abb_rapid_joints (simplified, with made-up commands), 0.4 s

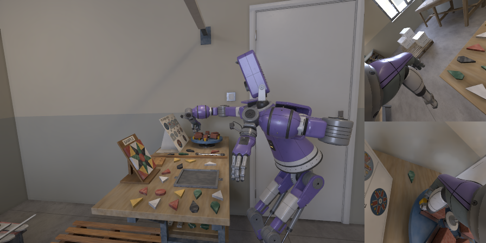R joints 110 77 -82 64 58 -109 121, 374 -664 93, 0 0 -100, -76 -65 0, 2, tips 15 35 124, 16 60 125, 7 45 63, -10 43 56. L joints 133 91 -93 129 59 -95 83, 415 423 158, 0 0 -100, -64 -77 0, 96, tips 15 12 123, 21 -106 124, 4 -106 125, -13 -107 122. Torso joints 395. Base. Camera 726 1174 480, -13 -98 -15, -99 13 -5
T_ROB_R: MoveAbsJ [110.3,77.1,-82.1,63.9,57.5,-109.5,121.2], v10, fine, tool0;
T_ROB_R: g_MoveTo 2.1;
T_ROB_R: Set_thumb [14.9,35.3,124.1];
T_ROB_R: Set_index [15.7,60.2,124.9];
T_ROB_R: Set_middle [6.9,44.5,62.6];
T_ROB_R: Set_ring [-9.9,42.7,55.6];
T_ROB_L: MoveAbsJ [132.6,91.3,-93.5,128.8,59.1,-95.2,83.4], v10, fine, tool0;
T_ROB_L: g_MoveTo 96.0;
T_ROB_L: Set_thumb [15.1,12.0,123.1];
T_ROB_L: Set_index [21.1,-105.7,124.2];
T_ROB_L: Set_middle [4.0,-106.3,125.3];
T_ROB_L: Set_ring [-12.5,-106.9,121.6];
Set_torso [394.9];
Set_base [0.0,0.0,0.0];

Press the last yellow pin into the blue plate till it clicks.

T_ROB_R: MoveAbsJ [108.8,76.8,-82.3,63.7,58.3,-108.2,122.2], v20, fine, tool0;
T_ROB_R: g_MoveTo 0.0;
T_ROB_R: Set_thumb [17.9,54.7,117.1];
T_ROB_R: Set_index [18.8,40.7,116.9];
T_ROB_R: Set_ring [-9.8,42.8,55.5];
T_ROB_L: MoveAbsJ [132.6,91.0,-93.4,128.8,59.2,-95.4,83.6], v10, fine, tool0;
Set_base [0.1,0.0,0.0];
